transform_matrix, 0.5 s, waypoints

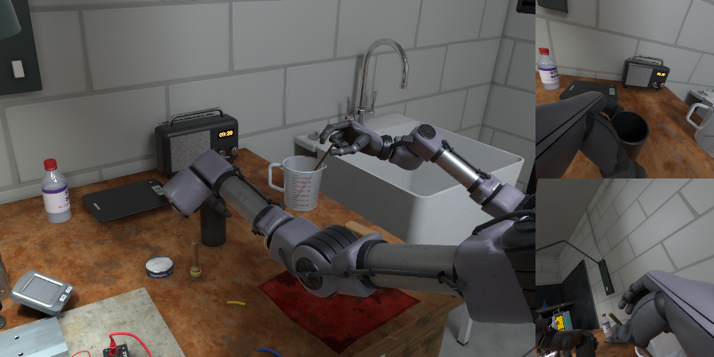R 625 -250 204, 34 91 -22, 80 -16 58, 25, tips 15 26 125, 22 67 126, 5 66 125, -11 41 64, -27 38 58. L 752 31 95, -6 -71 -71, -100 8 1, 79, tips 15 0 125, 25 -94 126, 5 -94 125, -15 -93 122, -38 -92 108. Base. Camera 3 739 659, 58 -69 -43, -76 -65 3
right matrix: -0.495 0.797 0.345 0.625 0.375 -0.162 0.913 -0.250 0.784 0.581 -0.218 0.204; gripper: 0.025; thumb: 0.015 0.026 0.125; index: 0.022 0.067 0.126; middle: 0.005 0.066 0.125; ring: -0.011 0.041 0.064; little: -0.027 0.038 0.058
left matrix: -0.054 -0.997 -0.061 0.752 -0.703 0.081 -0.706 0.031 0.709 0.005 -0.705 0.095; gripper: 0.079; thumb: 0.015 0.000 0.125; index: 0.025 -0.094 0.126; middle: 0.005 -0.094 0.125; ring: -0.015 -0.093 0.122; little: -0.038 -0.092 0.108
base: 0.000 0.000 0.000

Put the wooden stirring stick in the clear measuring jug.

right matrix: -0.492 0.800 0.344 0.616 0.375 -0.162 0.913 -0.278 0.786 0.578 -0.220 0.214; gripper: 0.042; thumb: 0.015 0.017 0.125; index: 0.023 0.076 0.126; middle: 0.005 0.076 0.125; ring: -0.012 0.041 0.066; little: -0.027 0.038 0.059
left matrix: -0.065 -0.996 -0.062 0.754 -0.703 0.090 -0.706 0.052 0.708 -0.003 -0.706 0.115; gripper: 0.096; thumb: 0.015 0.011 0.124; index: 0.026 -0.105 0.125; middle: 0.005 -0.106 0.125; ring: -0.016 -0.104 0.122; little: -0.040 -0.100 0.105
